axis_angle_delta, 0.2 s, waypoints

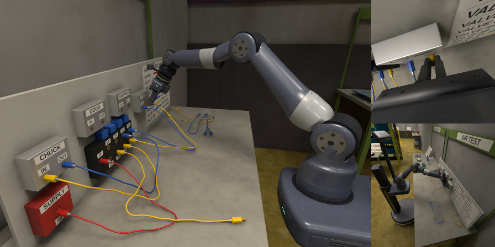R 721 -287 177, 50 0 -87, 0 -100 0, 13. Base. Camera 343 639 458, 21 -91 -37, -97 -22 0

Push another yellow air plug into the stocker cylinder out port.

position: -0.2 0.0 0.0; rotation: 0.09 0.99 -0.09 0.3; gripper: 0.0
base: 0.0 0.0 0.0
